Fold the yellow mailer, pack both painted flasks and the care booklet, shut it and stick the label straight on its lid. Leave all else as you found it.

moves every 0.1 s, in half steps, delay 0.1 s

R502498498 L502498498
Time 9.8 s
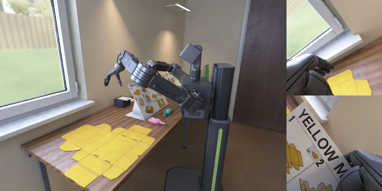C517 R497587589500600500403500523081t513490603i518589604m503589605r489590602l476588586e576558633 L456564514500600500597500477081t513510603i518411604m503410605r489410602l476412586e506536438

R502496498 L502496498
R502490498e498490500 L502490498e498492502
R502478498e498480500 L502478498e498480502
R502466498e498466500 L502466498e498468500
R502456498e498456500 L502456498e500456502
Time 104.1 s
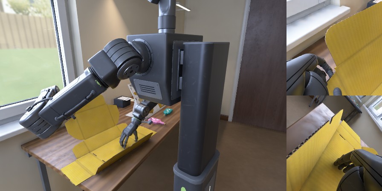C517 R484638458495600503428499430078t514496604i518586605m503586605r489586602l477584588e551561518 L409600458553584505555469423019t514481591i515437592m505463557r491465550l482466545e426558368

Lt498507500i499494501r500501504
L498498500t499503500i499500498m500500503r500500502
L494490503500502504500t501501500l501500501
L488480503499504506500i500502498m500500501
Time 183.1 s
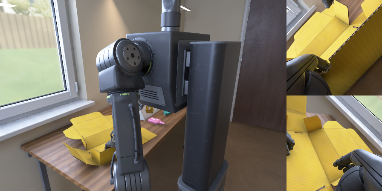C517 R481614472493599492402495520079t513493604i518585606m504585605r490586602l477584588e563540513 L468638433497600503559504420076t513503604i518414605m503414605r490414602l477415587e496587339

R510500539491458523500
R510500539491458525500
R510500537491458523500
R510500537491458523500
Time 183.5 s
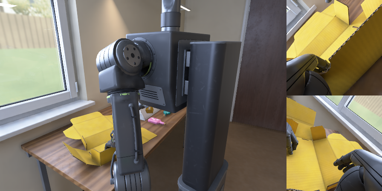C517 R482614478483597484402482496080t513493604i518586605m504585605r490586602l477584588e570535514 L468638433497600503560504420076t513503604i518414605m503414605r490414602l477415587e496587339

R508498533491460521500 Lt501500500
R505498523494472515500
hold
hold
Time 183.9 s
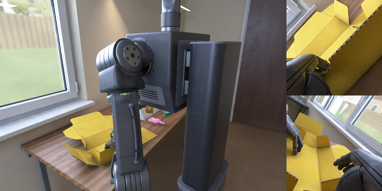C517 R484614483476594475407470477080t513493604i518586605m504585605r490586602l477584588e570533515 L468638433497600503560504420076t514503604i518414605m503414605r490414602l477415587e496587339

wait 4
R498500498 Lt499500500
R496500498
hold
hold
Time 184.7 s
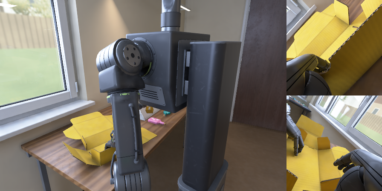C517 R483614484476594475408470476080t513493604i518586605m504585605r490586602l477584588e570533515 L468638433497600503560504420076t513503604i518414605m503414605r490414602l477415587e496587339

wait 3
Rt501501500i500501499 Lm500522501
Rt518512502i502510496m500506500r499502499
Rt539535496i505520490m500519497r498512497l497504498
Rt545560480i509533478m501535488r495524490l492509494
Rt527565469i509529476m501534483r493532480l488514489 Lt501500500
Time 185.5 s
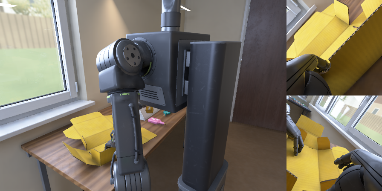C517 R483614484476594475408470476072t542513605i521597601m503598604r488594601l475586587e569533515 L468638433497600503560504420076t513503604i518414605m503414605r490414602l477415587e496587339

Rm501526480r494522484l485516484
Rt497523486i503508490r496514487
Rt497509494r498506493
Rt497505497l498503496
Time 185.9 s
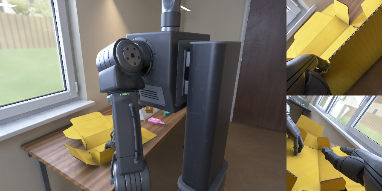C517 R483614484476594475408470476044t560568576i528620582m504630584r482621583l461601573e570533515 L468638433497600503560504420076t514503604i518414605m503414605r490414602l477415587e496587339

Rl499501498
Rt499502498
Rt500501499
Lt499500500
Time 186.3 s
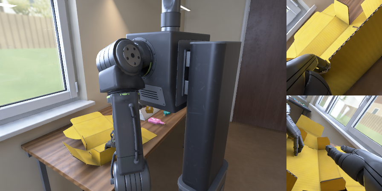C517 R483614484476594475408470476040t558573573i529621581m505631582r481622581l459602571e570533515 L468638433497600503560504420076t513503604i518414605m503414605r490414602l477415587e496587339

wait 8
Lt501500500
Lm500521501
hold
hold
hold
hold
hold
hold
hold
Lt499500500
hold
Lm501521501
hold
hold
hold
R486510498489490507500 Lm500521501
R474520501479482512500
R466528502470474517500 Lt501500500
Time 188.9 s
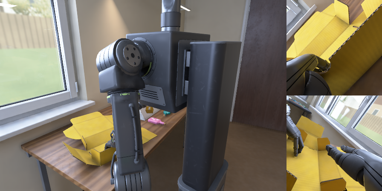C517 R482615484475593472409467474040t558573573i529621581m505632582r481622581l459602571e569534515 L468638433497600503560504420076t513503604i518414605m504414605r490414602l477415587e497587339

R463532504468472518500
R461538506468472516500
R461544506468474514500
R465548504471478511500
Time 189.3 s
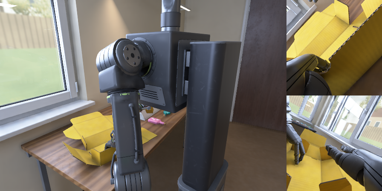C517 R476620484472583451418453468040t558573573i529621581m505632582r481622581l459602571e559542513 L468638433497600503560504420076t514503604i518414605m504414605r490414602l477415587e497587339

R474552497475482507500
R492548485483490504500
R509542473
R525528461
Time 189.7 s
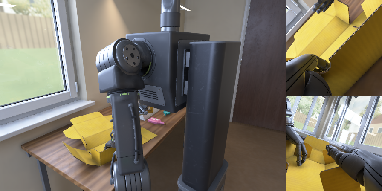C517 R473629482474573437423445467040t558573573i529621581m505632582r481622581l459602571e545555505 L468638433497600503560504420076t514503604i518414605m504414605r490414602l477415587e497587339

R534518454502500502500 Lt499500500
R538508448r500502497
R541508444r500502497l499502497
R543510443l499502497 Lm500521501
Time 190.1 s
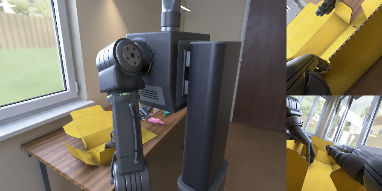C517 R478630475472573438424444467040t558573573i529621581m505632582r482624579l459605568e551555506 L468638433497600503560504420076t513503604i518414605m504414605r490414602l477415587e496587339

R541512442500500498500r498502497
R538516446502500500500l500498502
R532518453506500503500r498501498l500496505
R518526466511498507500r500499500
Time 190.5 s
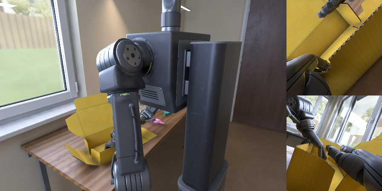C517 R484631467471574440425443466040t558573573i529621581m505632582r480625577l459607565e556555506 L468638433497600503560504420076t513503604i518414605m504414605r490414602l477415587e496587339

R506530481515498510500r500499501l498496504
R499526490511500507500r501500501 Lt501500500
Lm499522501
Rt502496503l497498500 Lt500503501
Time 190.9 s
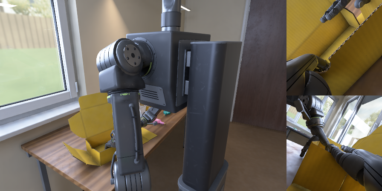C517 R485634465466577446429441461036t555578569i529621580m505632582r481625578l460604570e559557504 L468638433497600503560504420076t513503604i518414605m503414605r490414602l477415587e496587339

Rt503495504l497498500 Lt499504500
Rt504494505l497499499 Lt499503500m500522501
Rt504493506 Lt500502500
Rt504492506l498499498 L501516494t500501500
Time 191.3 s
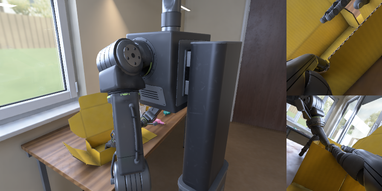C517 R485634465466577446429441461036t555578570i529621580m505632582r481624578l459604569e559558504 L468638433497600503560504420080t513507604i518414605m503414605r490414602l477415587e496587339

Rt505491506l498500498 L496512502493500493500
Rl498499498 L493508511
Rt505491507l499500499 L492506515e475508521
Rt506490507l499501499 L494498513m501516501e466506516
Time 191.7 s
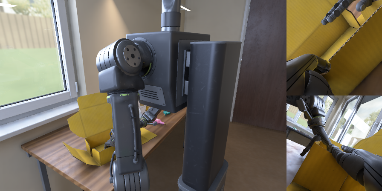C517 R485634465467577445428442461037t555577571i529621580m505632582r481624578l457604566e559558504 L467637435498600502559503420078t513508604i518414605m502421606r490414602l477415587e495588341

Rt506490507l500499502 L495486509495500495500m501513501e462504512
Rt504491506l501498503 L495482507m501507500
Rt503492506l502498505 L496484504t500498501m500492500
Rt504491506l501500502 Lt500498501m500485499
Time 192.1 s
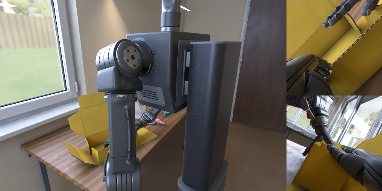C517 R484634465467577445428442462038t556576571i529622580m505632582r481624578l457604566e559558504 L466636436499600501559502419072t512508604i518414605m503433607r490414602l477415587e491588342

Rt506489507l501498504 Lt500497501m500484499
Rt506489506l500496505 L500498500
Rt506489506l500496506 Lt500499500m500495499
Rt506488506 L500498498
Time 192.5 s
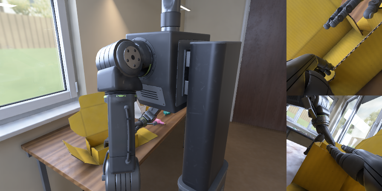C517 R484634465467577445428442461039t556575572i529622580m505632582r481624578l459604568e559557504 L466635436500600500559501420079t513506605i518414605m503415606r490414602l477415587e490588342

L500488496498504500500
Rl499497504 L500480496500508500500t500501500
Rt505490506 L500480496500508500500
hold
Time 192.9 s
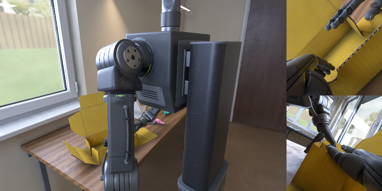C517 R484634465467577445429442461041t558573572i529622579m505632582r481624578l460604569e559557505 L466632436499600500557500418080t513507604i518414605m503415605r490414602l477415587e489588342

Rt505490506l498497503
hold
hold
Rt505490506 L500494498
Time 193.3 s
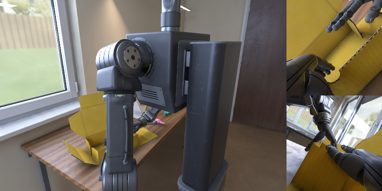C517 R484634465467577445429442461041t558573573i529622579m505632582r481624578l460604570e559557505 L466632436500600500556500417080t513507604i518414605m503415605r490414602l477415587e489588341

Rl497497502 L500462496500502500500
Rl497497501 L501426490500506500500
Rl497498501 L496408485504514500500
Rl497498500 L486412480506524503500
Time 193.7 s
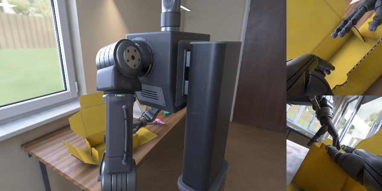C517 R484634465467577445429441461042t558573573i529622579m505632582r481624578l459603570e559557505 L466625435499600500555501416080t513507604i518414605m503415605r490414602l477415587e488588341

Rl497499499 L475426477509534505500
Rl497499498 L467438474509540505500
Rl497500498 L457448471512544503500
Rl497500497 L451456470510544501500
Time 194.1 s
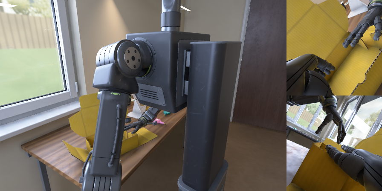C517 R484634465467577445429442461041t558573573i529622579m505632582r481624578l458604569e559557505 L462611431497600506534507406080t513507604i518414605m503415605r490414602l477415587e474583332

Rl497500497 L443460471510544501500
Rt505490507l497501496 L441462473510546501500
L440462475510546501500
Rl498500497 L439464475510546499500
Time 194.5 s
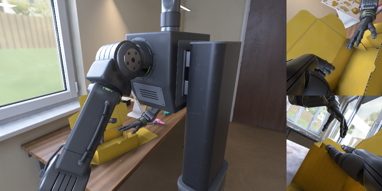C517 R484634465467577445429442461042t560572573i529622579m505632582r481624578l457606566e559557505 L452605426499599512508512401080t513507604i518414605m503415605r490414602l477415587e456572324

Rt503491506l498500498 L437466473510544499500
Rt502492506l498500498 L431470470510544497500
Rl499500498 L426474463512544497500
Rl499500498 L418480458513544495500
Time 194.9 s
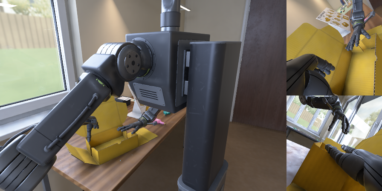C517 R484634465467577445429442461041t560573573i529622579m505632582r481624578l457606565e559557505 L442600421504598518482518403080t513507604i518414605m503415605r490414602l477415587e442556318

Rt502491507l499500498 L415484456515542496500
Rl499500499 L413486454515542496500
Rt502492507 L411496449515542494500
L408510443515542494500
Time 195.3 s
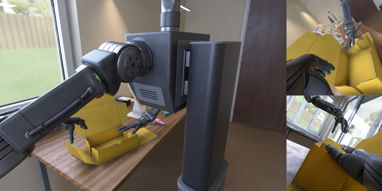C517 R484634465467577445429442461042t560573573i529622579m505632582r481624578l457606565e559557505 L427598414511597523460526412080t513507604i518414605m503415605r490414602l477415587e437548317

Rt501492506 L403524436515542492500
Rt501492506 L403538434515540490500
Rt501492506l500499499 L416564442515528490500e479528556
Rl500499499 L437592452515516490500e477524560
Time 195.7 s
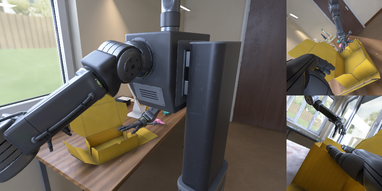C517 R484634465467577445428442461040t557574572i529622579m505632582r481624578l458607565e559557505 L411603403522593529443536426080t513507604i518414605m503415605r490414602l477415587e435553324

Rl500499499 L467608472513508489500e480526564
Rt502492507l499499499 L495604495514506487500e486534571
Rt503491507l499499499 L527572523513506489500e490524551
Rt502492507l499499499 L551536544513506489500e499516528
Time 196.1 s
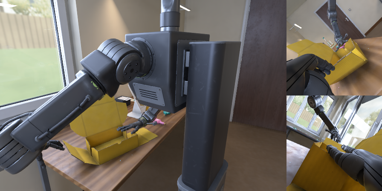C517 R484634465467577445428442461040t557574573i529622579m505632582r481624578l458607565e559557505 L408619401530588536444547432080t513507604i518414605m503415605r490414602l477415587e433558334

Rt502492507l499499500 L564508552518504484500e508520515
Rl499499500 L568498554525502477500e518532520
Rt503492506l499499499 L566504556531500473500e524542533
Rl499499499 L564512558533500472500e515536546
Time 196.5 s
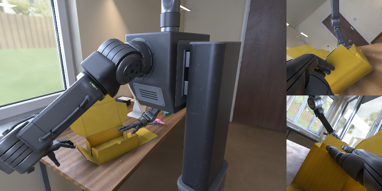C517 R484634464467577445428442461041t557574573i529622579m505632582r481624578l458606566e559557505 L419620410540579547449562440080t513507604i518414605m503415605r490414602l477415587e435562338

Rl499499499 L560516557531500473500e497520556
Rl499499499 L552516554527500477500e479500560
Rl499500499 L549514548
L546510542
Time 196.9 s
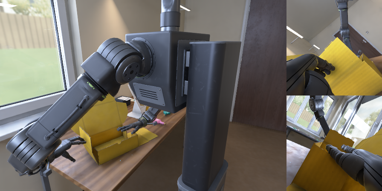C517 R484634465467577445429442461040t558574573i529622579m505632582r481624578l458606566e559557505 L429622420550564558458577452080t513507604i518414605m503415605r490414602l477415587e434564347

Rl498500498 L546492538502500498500e511510495
Rl498500498 L546474536502502498500e512508481
Rl498500498 L548466538493510505500i500500499e506502483
Rl499500499 L554472540484518514500e497494492
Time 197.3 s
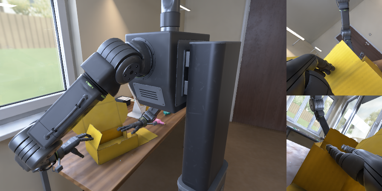C517 R484634464467577445428442461040t558574573i529622579m505632582r481624578l458606565e559557505 L436620426552563558458578453079t513507604i517415606m503415605r490414602l477415587e435565345

L554484540477522524500i500499499e492490501
L550498538474520529500i500497498
L541520531472514533500i501495497
Rl499499499 L531534524472506533500i501494497
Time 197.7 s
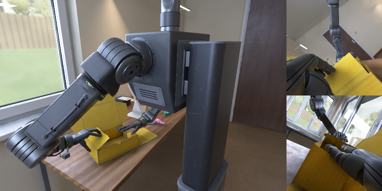C517 R484634464467577445428442461040t558574573i529622579m505632582r481624578l458606565e559557504 L445619432547578542442563449079t513507604i517416606m503415605r490414602l477415587e433563345

Rl499499499 L518532514479502524500i501494497
Rl499499499
Rt502492506l499499499 Li500501501
Rl499499499 Li500503502
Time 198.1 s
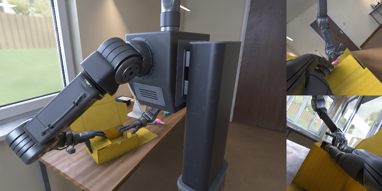C517 R484634464467577445428442461040t558574573i529622579m505632582r481624578l458606565e559557504 L446623433539586534435552444081t512509604i518411603m503414605r490414602l477415587e432562347

Rl498500499
Lt500497501
L502508500t500498500i500507500m500505500r500504500l500504502
Rl499499500 L500522502500502500500t500490502i500506501m500503500r500507500l500505502
